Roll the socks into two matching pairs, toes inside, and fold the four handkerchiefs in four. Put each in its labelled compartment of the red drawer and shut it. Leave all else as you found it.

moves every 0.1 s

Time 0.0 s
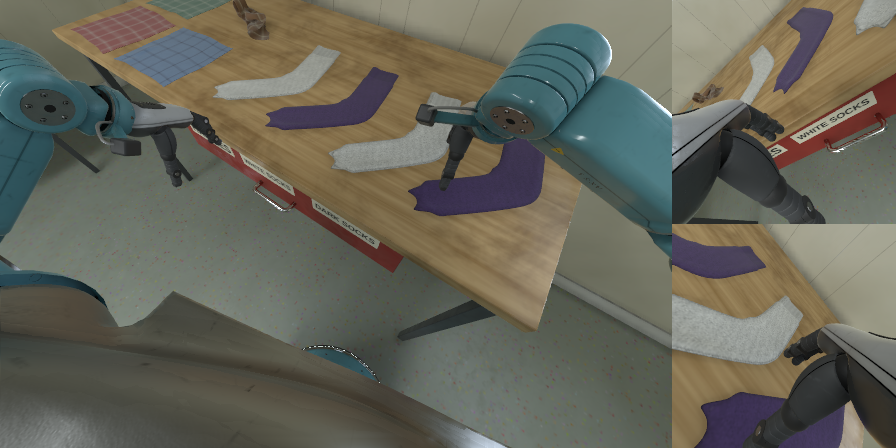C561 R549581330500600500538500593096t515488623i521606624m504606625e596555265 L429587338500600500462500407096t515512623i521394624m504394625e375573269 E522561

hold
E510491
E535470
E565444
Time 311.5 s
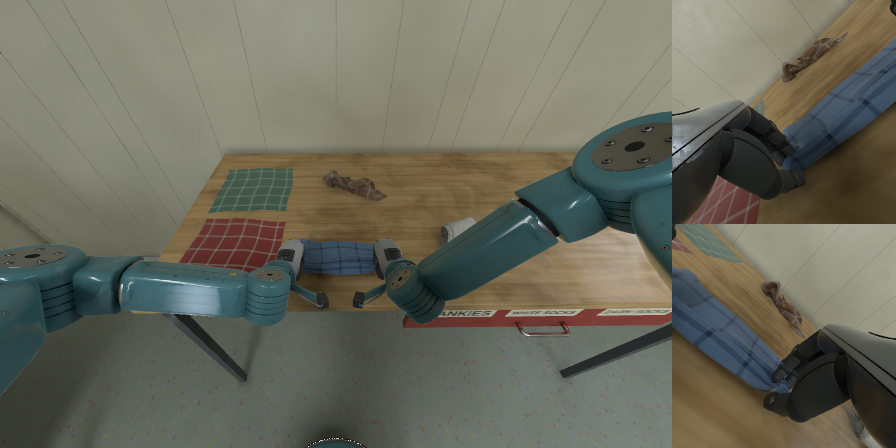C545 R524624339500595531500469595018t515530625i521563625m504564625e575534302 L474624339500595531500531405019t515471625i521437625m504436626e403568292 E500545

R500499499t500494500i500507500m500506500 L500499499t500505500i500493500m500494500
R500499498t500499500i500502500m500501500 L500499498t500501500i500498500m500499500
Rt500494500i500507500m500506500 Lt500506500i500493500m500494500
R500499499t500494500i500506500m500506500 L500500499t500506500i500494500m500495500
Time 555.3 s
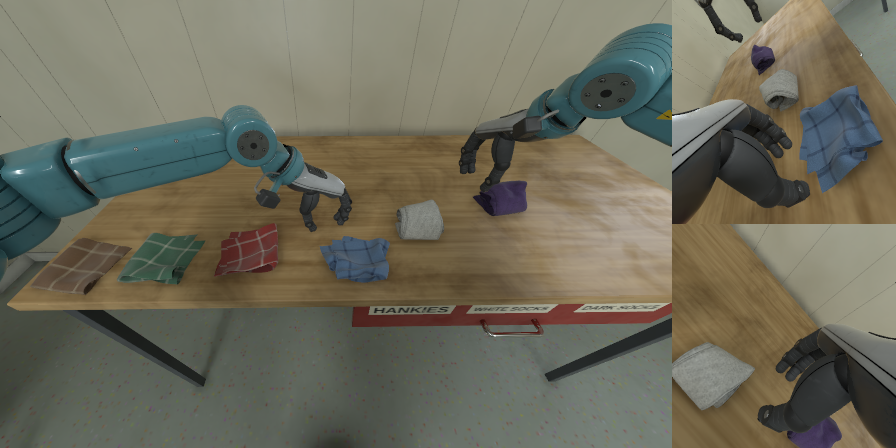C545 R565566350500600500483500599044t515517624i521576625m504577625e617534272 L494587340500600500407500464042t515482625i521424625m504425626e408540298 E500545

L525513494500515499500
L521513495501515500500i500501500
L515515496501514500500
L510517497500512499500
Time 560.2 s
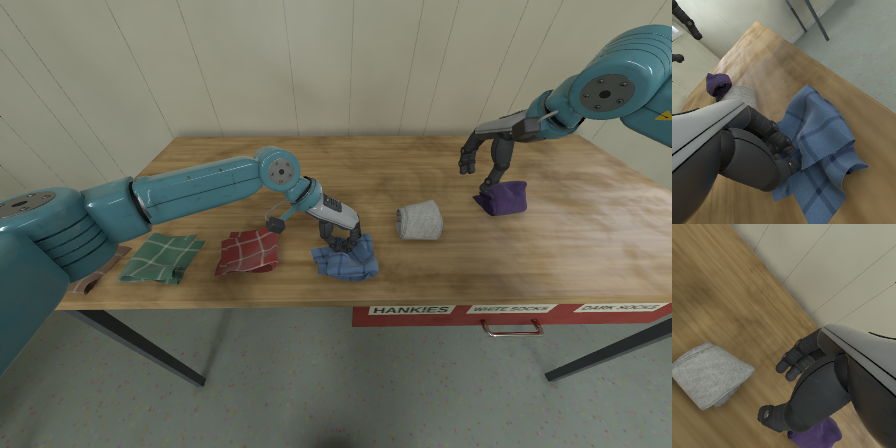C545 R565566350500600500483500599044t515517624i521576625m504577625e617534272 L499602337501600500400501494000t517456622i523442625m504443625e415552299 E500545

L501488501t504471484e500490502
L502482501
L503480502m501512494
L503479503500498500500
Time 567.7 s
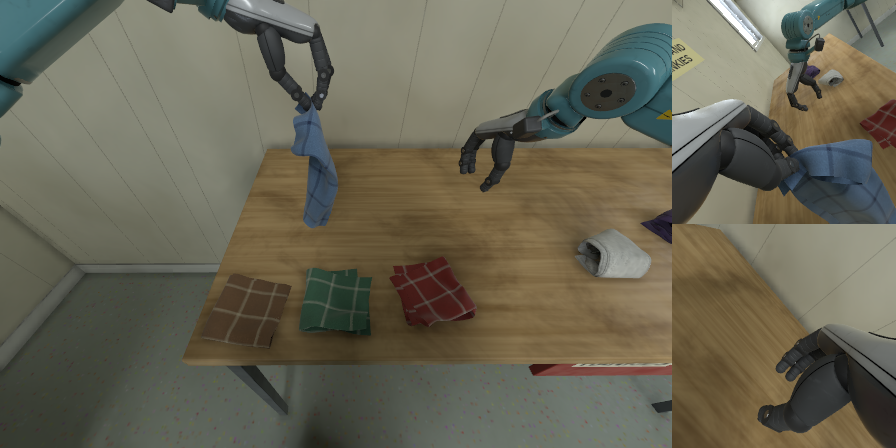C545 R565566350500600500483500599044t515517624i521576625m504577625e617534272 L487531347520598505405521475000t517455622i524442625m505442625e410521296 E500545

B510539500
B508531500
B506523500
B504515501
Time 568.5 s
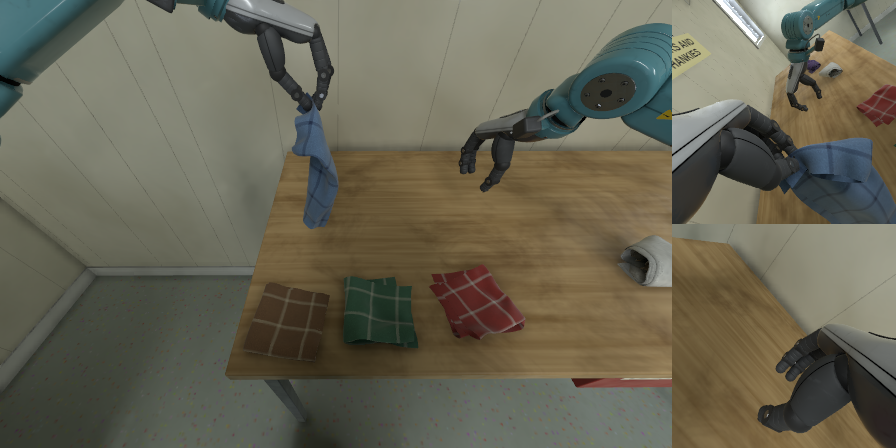C545 R565566350500600500483500599044t515517624i521576625m504577625e616534272 L487531347520598505405520475000t517455622i524442625m505442625e409521296 E500545

hold
hold
hold
hold
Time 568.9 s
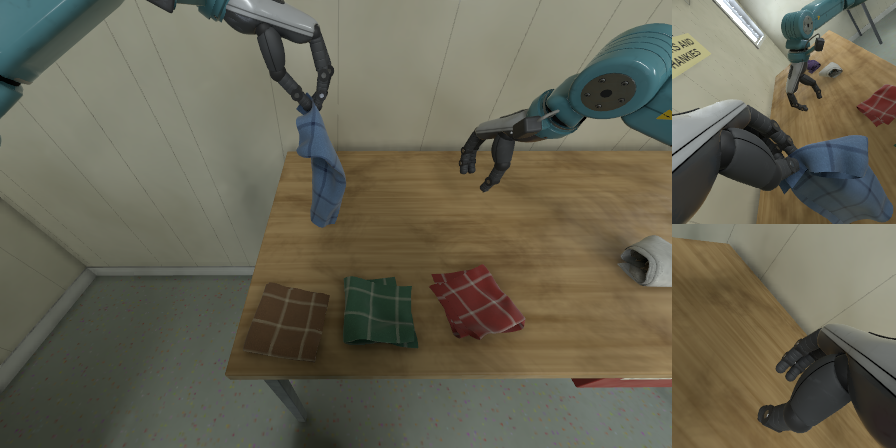C545 R565566350500600500483500599044t515517624i521576625m504577625e617534272 L487531347520598505405520475000t517455622i524442625m505442625e410521296 E500545

hold
hold
hold
hold
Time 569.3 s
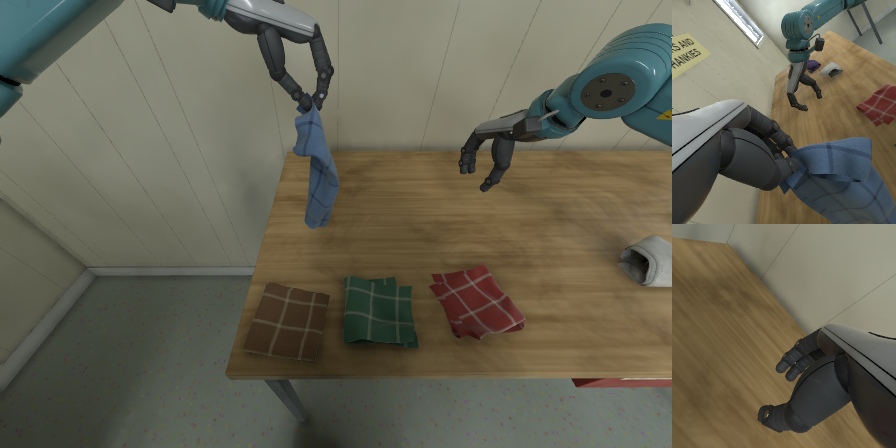C545 R565566350500600500483500599044t515517624i521576625m504577625e617534272 L487531347520598505405521475000t517455622i524442625m505442625e410521296 E500545

hold
hold
R502501497 L505500498500501500500
R504501494 L511500497500502500500
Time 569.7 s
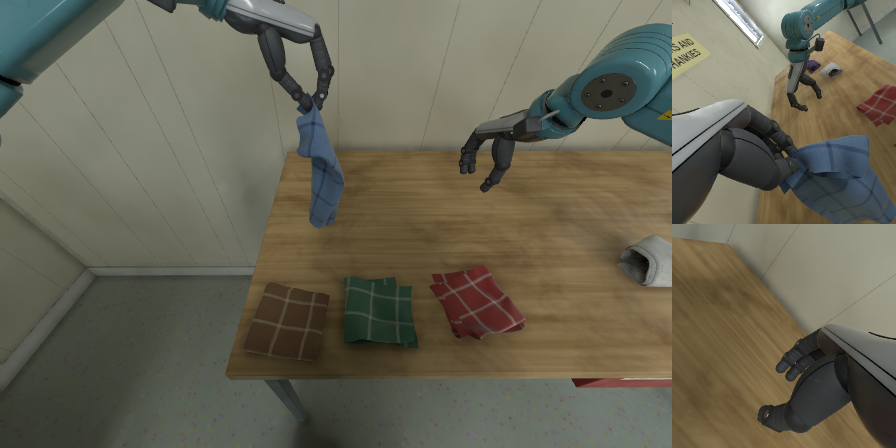C545 R565566349500600500483500599044t515517624i521576625m504577625e617534272 L488531347520598505405521475000t517455622i524442625m505442625e410521296 E500545

R506502493 L515500496500503500500
R506502492 L516501495500503500500
R506502491 L517501494500504500500
R506502490 L518501494500504500500
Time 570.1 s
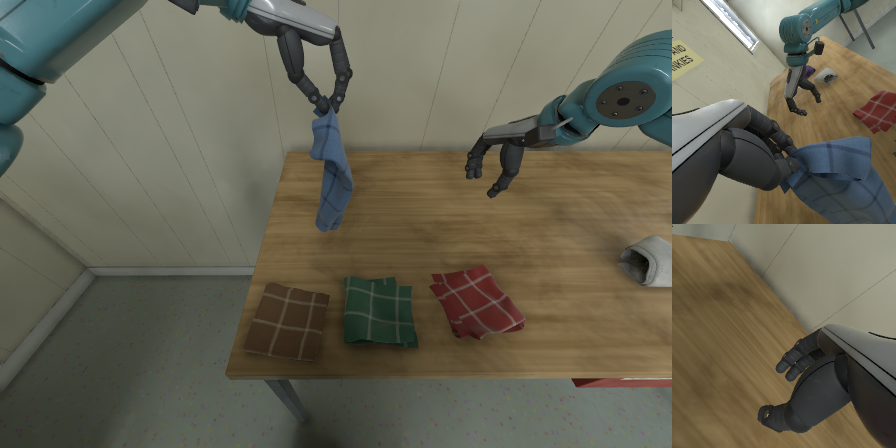C545 R568567346500600501483499599044t515517624i521576625m504577625e620534268 L494531345520598504404520480000t517455622i524442625m505442625e414521298 E500545

R507503490 L519502494500504500500
R507503490 L519503494500504499500
R506502491 L519503494500504499500
R506502491499501500500 L519503494500504500500
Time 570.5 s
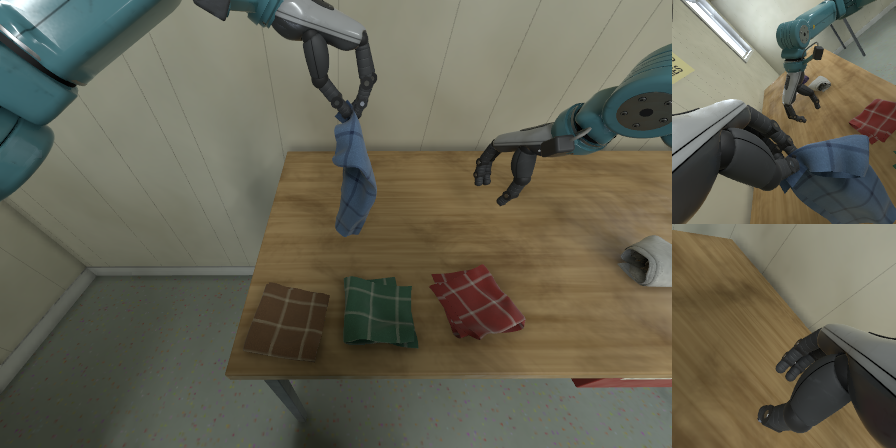C545 R570568342500600501483499599044t515517624i521576625m504577625e622535264 L502532342521598503403521486000t517455622i524442625m505442625e420521299 E500545

R505502492 L519504494500504500500
R505501494 L519504494500504500500e511498501
R503501496 L518505494500504500500
L517505494500504500500
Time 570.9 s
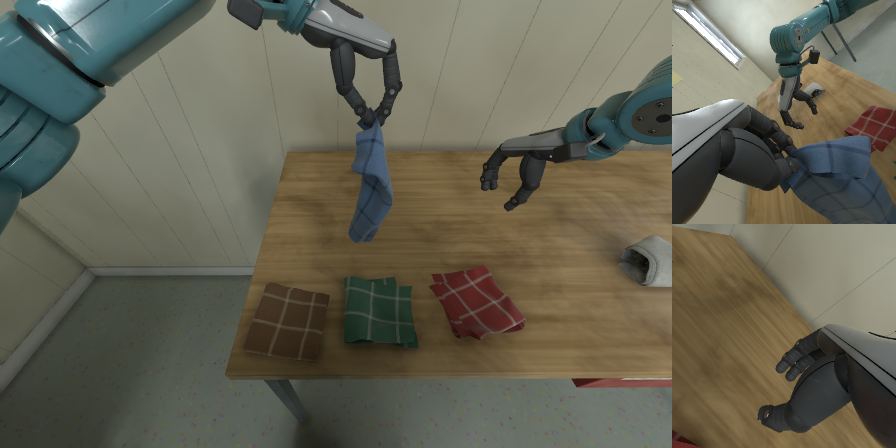C545 R572568339500600500484500599044t515517624i521576625m504577625e624535261 L510534340521598502403521492000t517455622i524442625m505442625e425521300 E500545

R500500500 L516507495500504500500
L514507496500503499500
L512507496500502499500
L510506496500502500500
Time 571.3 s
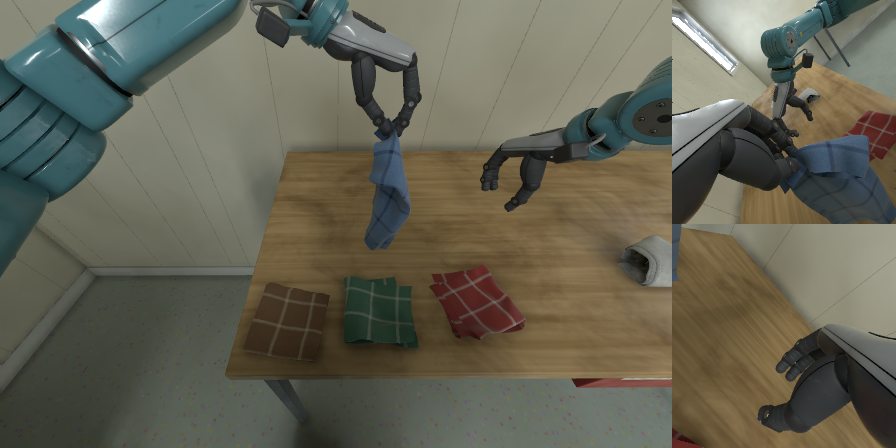C545 R572568339500600500484500599044t515517624i521576625m504577625e624535261 L516537338521598501402521496000t517455622i524442625m505442625e429523301 E500545

L507504497
hold
hold
hold
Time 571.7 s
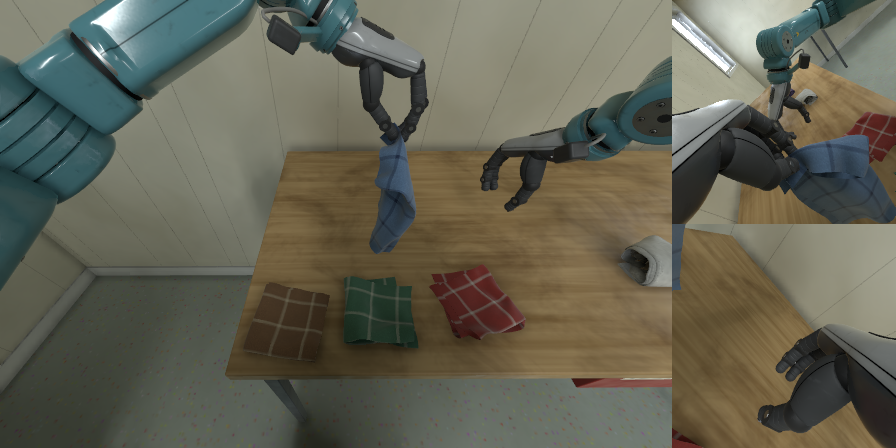C545 R572568339500600500484500599044t515517624i521576625m504577625e624535261 L518538337521598500402521497000t517455622i524442625m505442625e431523301 E500545

hold
L499500500
L496503502
L492506503
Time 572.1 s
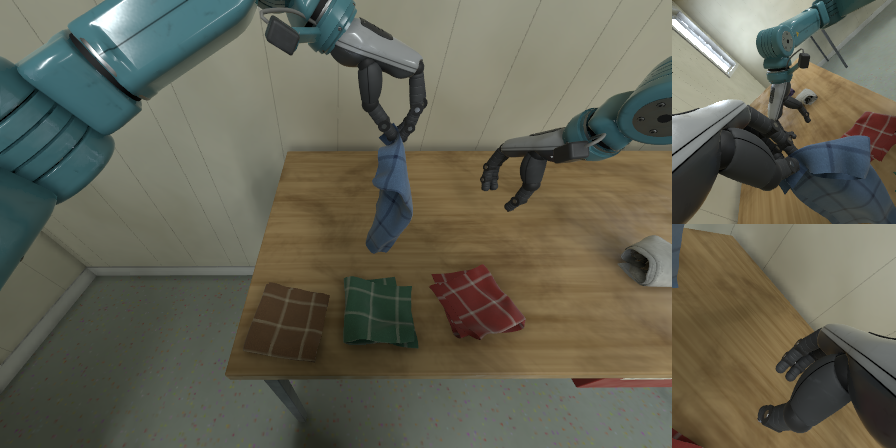C545 R572568339500600500484500599044t515517624i521576625m504577625e624535261 L518538337521598500402521497000t517455622i524442625m505442625e430523301 E500545

L489507504
L489507504500500499500
L488508504
L488509504
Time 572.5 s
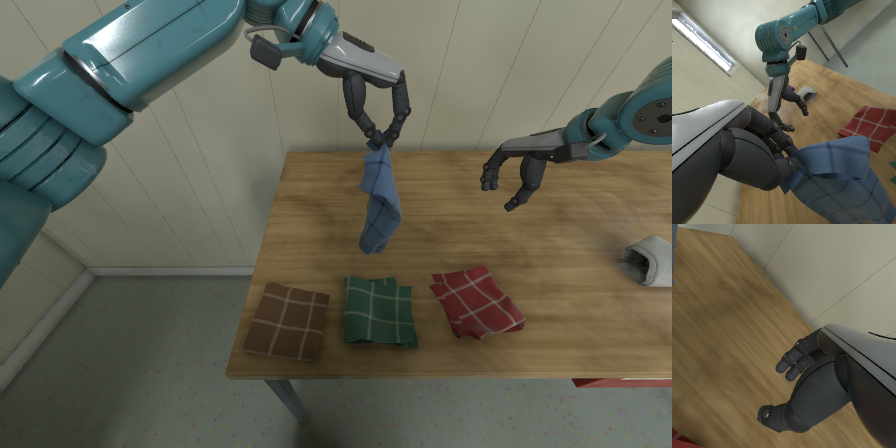C545 R572568339500600500484500599044t515517624i521576625m504577625e624535261 L513542339522598500402522497000t517455622i524442625m505442625e426526301 E500545

L487509504500501499500
L486510505
L486511505
L486511505
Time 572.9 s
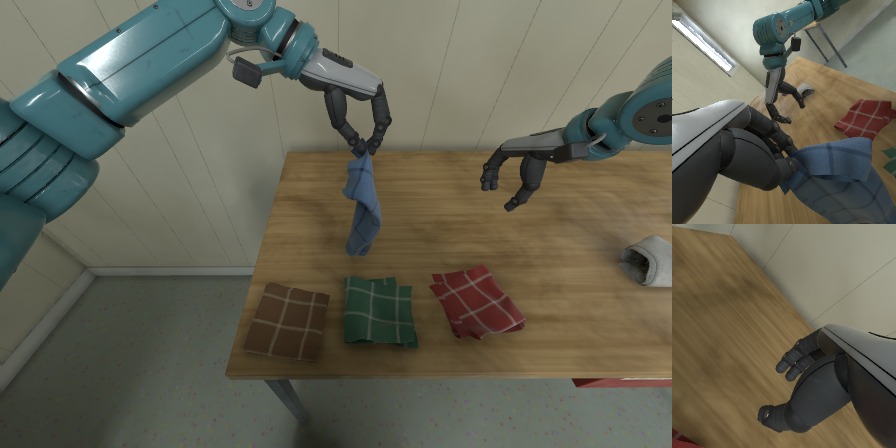C545 R572568339500600500484500599044t515517624i521576625m504577625e624535261 L507546341523597500403523498000t517455622i524442625m505442625e421530301 E500545

L485511505e487505497
L484511505500500499500
L485512505
L485513505
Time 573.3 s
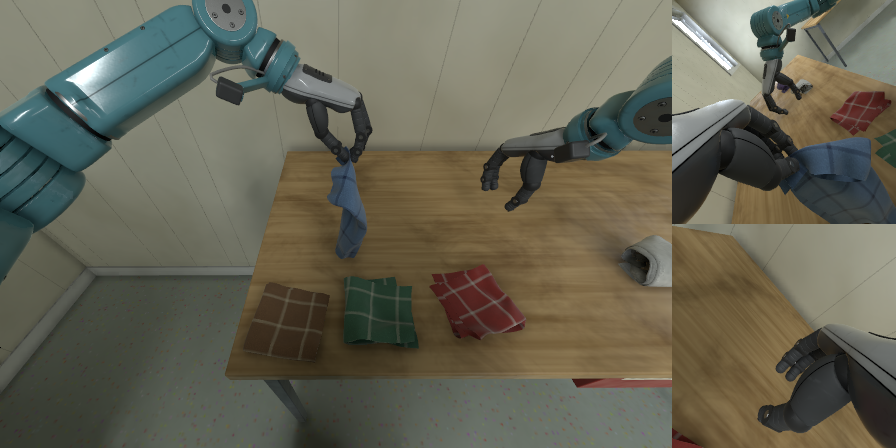C545 R572568339500600500484500599044t515517624i521576625m504577625e624535261 L501550343524597500403524498000t517455622i524442625m505442625e416533300 E500545

L484513506
L484513506
L484514506500499499500
L484514505
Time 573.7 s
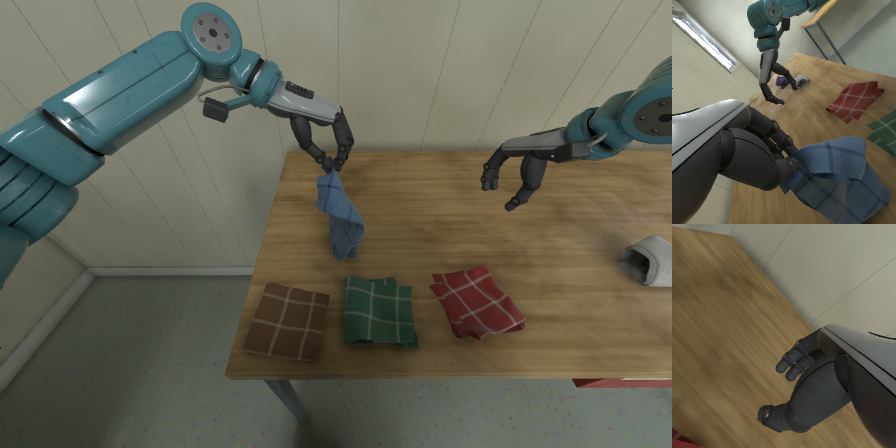C545 R572568339500600500484500599044t515517624i521576625m504577625e624535261 L494556345524597500403524497000t517455622i524442625m505442625e412537299 E500545

L483514505
L484515506
L484515506
L484515506500500499500
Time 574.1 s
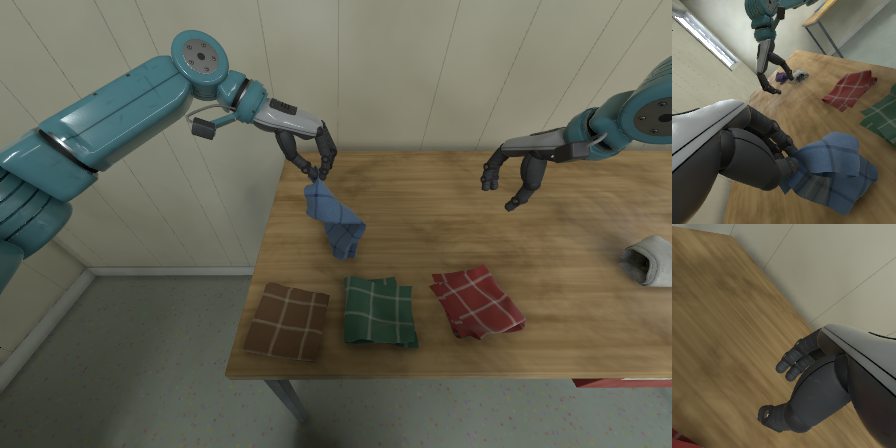C545 R572568339500600500484500599044t515517624i521576625m504577625e624535261 L487563348525597501403525497000t517455622i524442625m505442625e408541298 E500545

L484516505e492507496
L484516505e492506496
L485516505e494507496
L485517505e495508497
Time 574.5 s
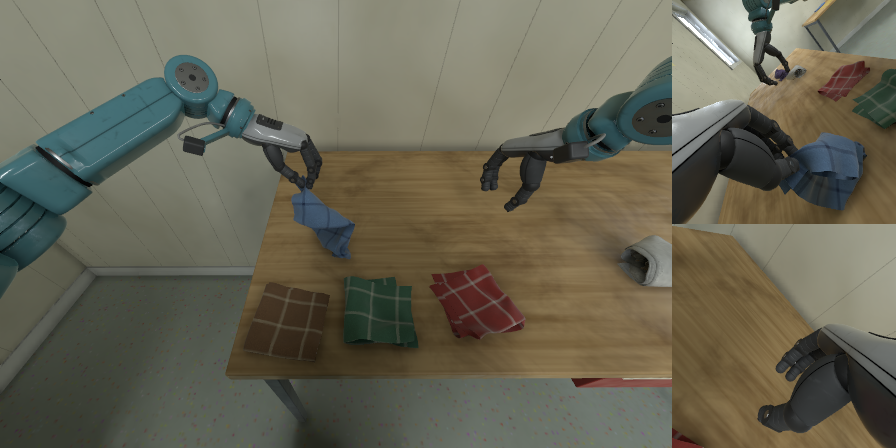C545 R572568339500600500484500599044t515517624i521576625m504577625e624535261 L480570350526597501403526497000t517455622i524442625m505442625e405545296 E500545

L485516505e495508497
L486517505e495508497
L487516505
L487516505
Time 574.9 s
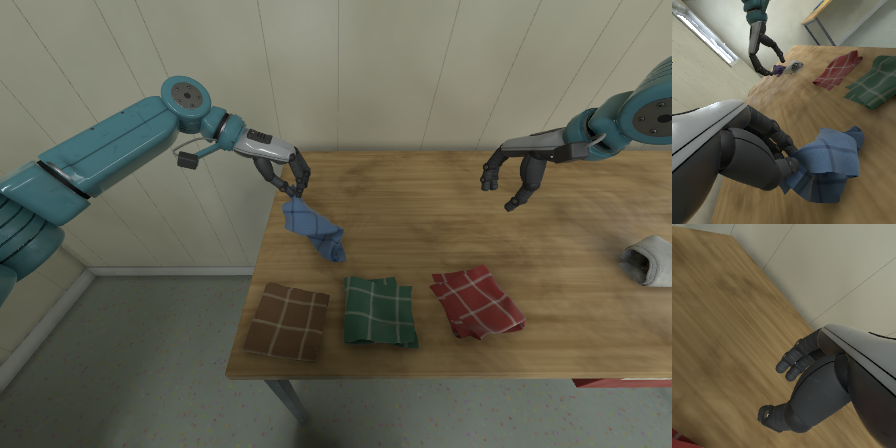C545 R572568339500600500484500599044t515517624i521576625m504577625e624535261 L474576352526597501403526497000t517455622i524442625m505442625e403548295 E500545

L488516504
L488516504
L488517504
L489516504
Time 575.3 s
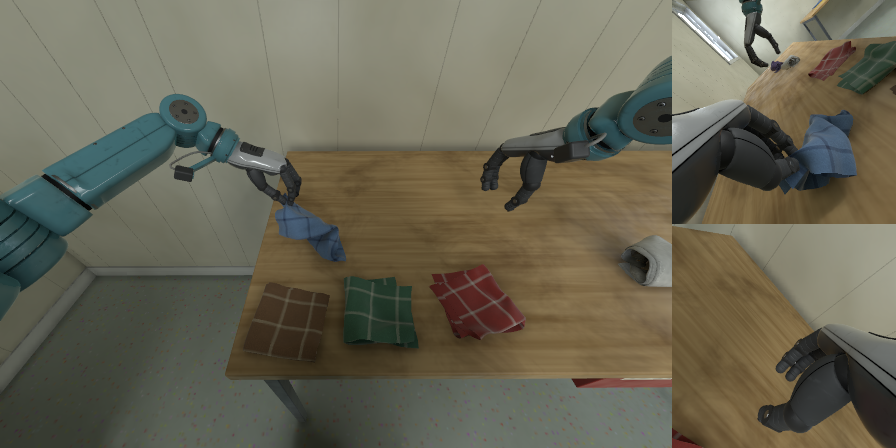C545 R572568339500600500484500599044t515517624i521576625m504577625e624535261 L469583354526597501403526497000t517455622i524442625m505442625e402552294 E500545

L489516504
L489515503
L490514503
L490514504
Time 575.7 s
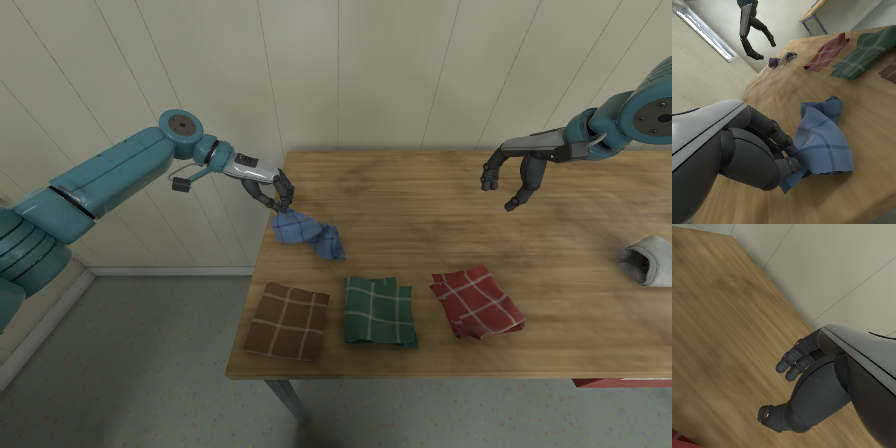C545 R572568339500600500484500599044t515517624i521576625m504577625e624535261 L465590356526597500403526497000t517455622i524442625m505442625e402555293 E500545

L491514504
L491513503
L492512502
L492511503
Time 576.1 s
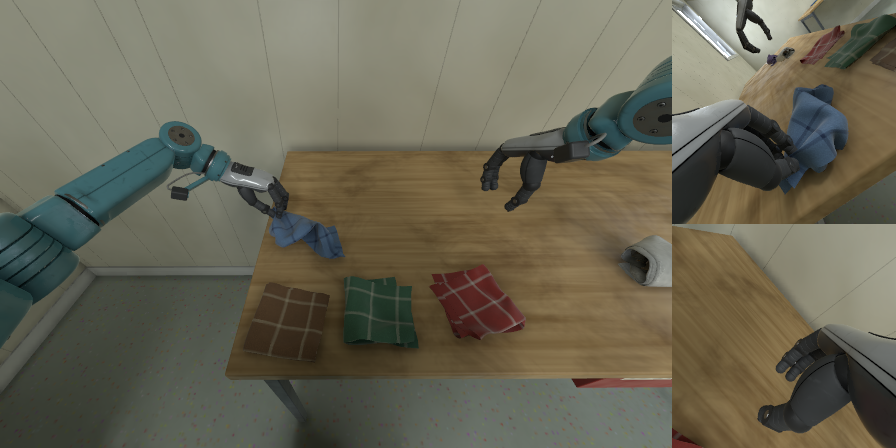C545 R572568339500600500484500599044t515517624i521576625m504577625e624535261 L461596357526597500403526497000t517455622i524442625m505442625e402557293 E500545

L493511503
L493510502
L496506501
hold
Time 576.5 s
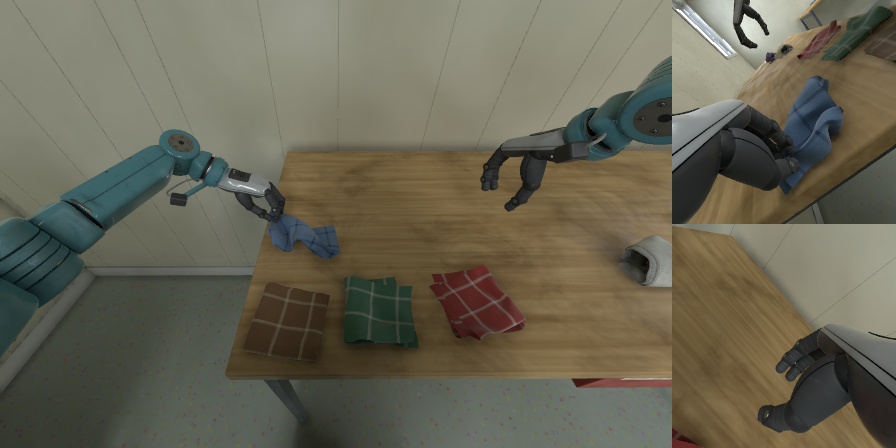C545 R572568339500600500484500599044t515517624i521576625m504577625e624535261 L458599358526597500403526497000t517455622i524442625m505442625e403558293 E500545

L500500500
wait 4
L501500500
hold
hold
hold
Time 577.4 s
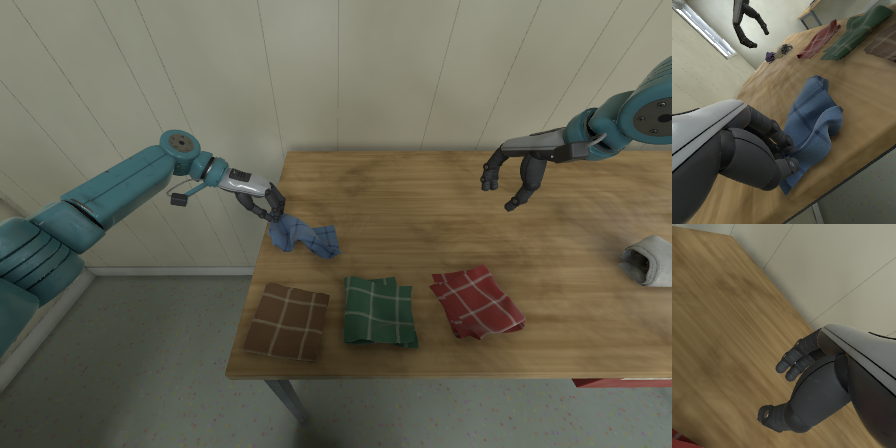C545 R572568339500600500484500599044t515517624i521576625m504577625e624535261 L458599358525597501403525497000t517455622i524442625m505442625e403558293 E500545

R490501503
R479502506500501500500
R471503508
R469504509500501500500
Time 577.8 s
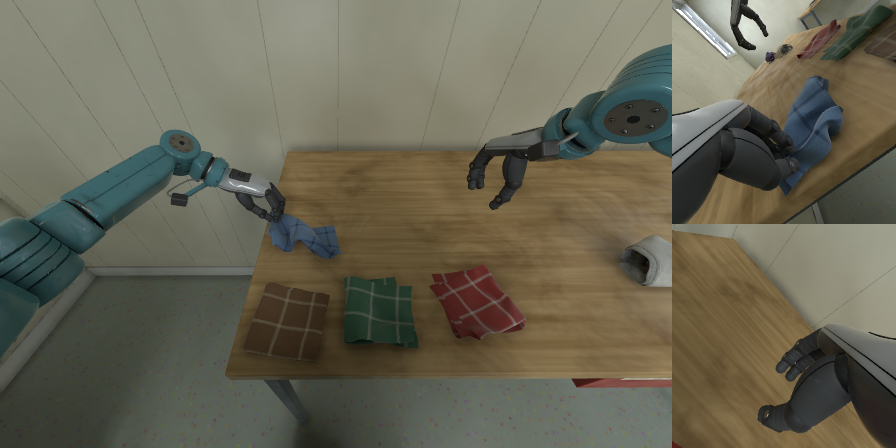C545 R565569341500600500485500599044t515517624i521576625m504577625e620535267 L458599358525597500403525497000t517455622i524442625m505442625e403558293 E500545

R467504509501502500500
R464505508501502500500
R462506508500502500500e477496526
R461507508
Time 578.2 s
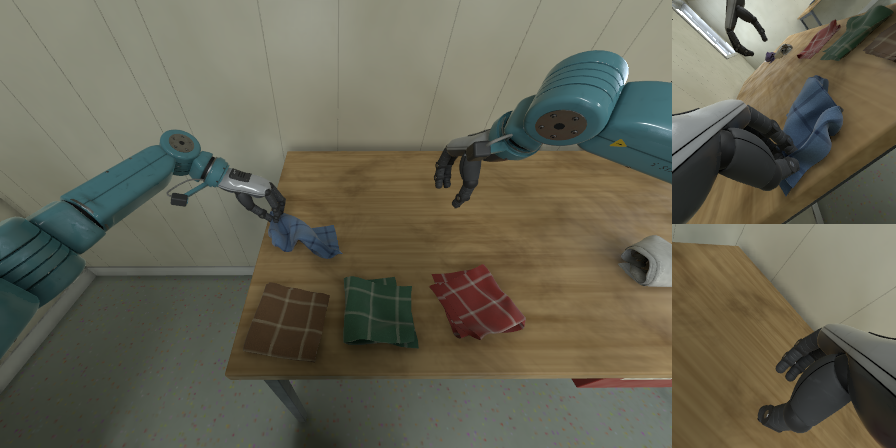C545 R550571345500600500487500599044t515517624i521576625m504577625e612535278 L458599358525597500403525497000t517455622i524442625m505442625e403558293 E500545

R460507508500502500500
R459509506
R459509505501502500500
R459509505501502500500
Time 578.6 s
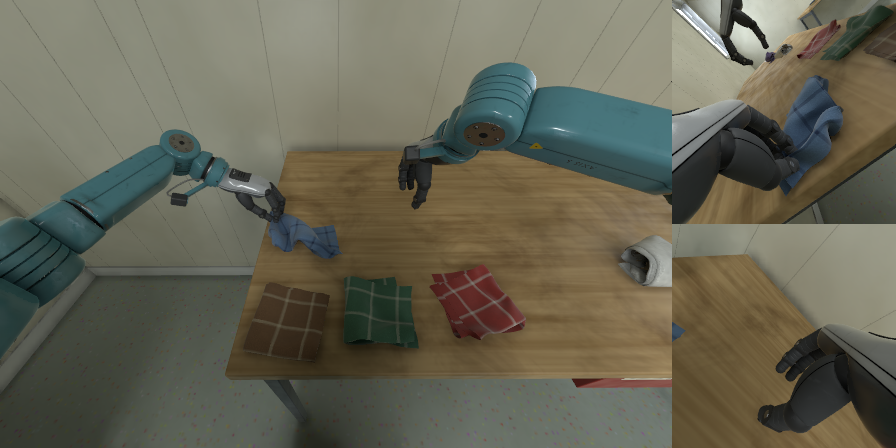C545 R533575348500600500490500599044t515517624i521576625m504577625e600535289 L458599358525597500403525497000t517455622i524442625m505442625e403558293 E500545

R460510504
R461510503500501500500m501499500 L500500500500500499500
R462510502500501500500
R464510502t500501500i500499500
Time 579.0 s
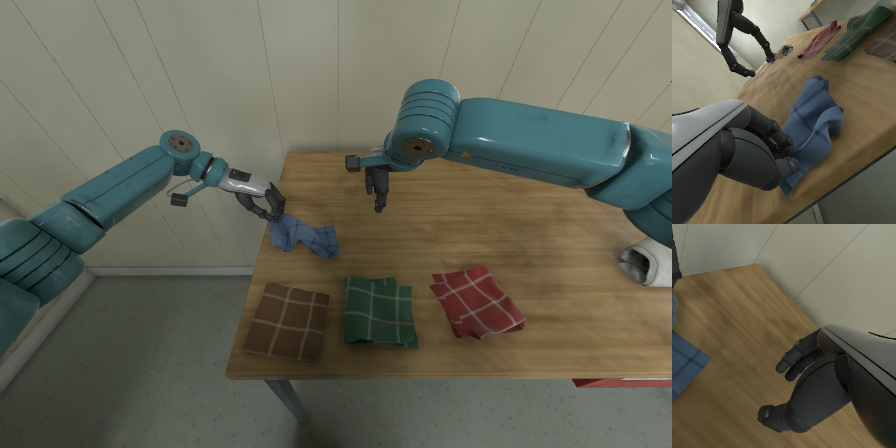C545 R516579350500600500492500600044t515517624i521576625m504576625e585536297 L458599358526597500404526497000t517455622i524442625m505442625e403559293 E500545

R466510501
R469510500
R472510499
R477509499
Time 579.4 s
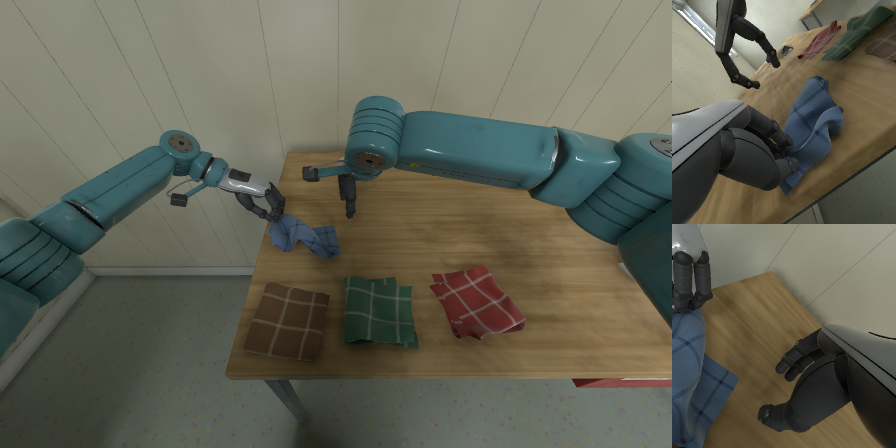C545 R502583350501600500492500600042t515518624i521575625m505576625e574538300 L458599358526597500404526497000t517455622i524442625m505442625e403559293 E500545

R486505499
hold
R500500500
hold
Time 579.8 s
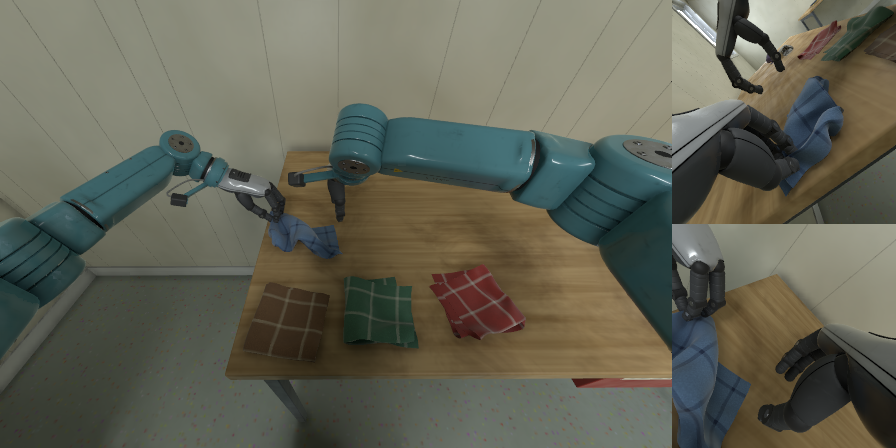C545 R499584350500600500492500600042t515518624i521575625m505576625e570538301 L458599358526597501404526497000t517455622i524442625m505442625e403559293 E500545

R499501500
R496504499
R492509497
R490513496500499500500
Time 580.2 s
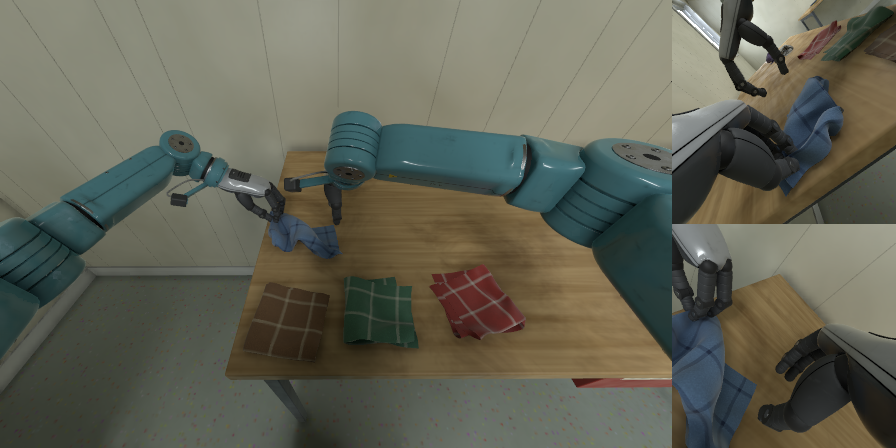C545 R496587349500600500492500600042t515518624i521575625m505576625e569539301 L458599358526597500404526497000t517455622i524442625m505442625e403559293 E500545

R490515495i500499500
R491517496501498500500m500499500
R493517497
R495518498
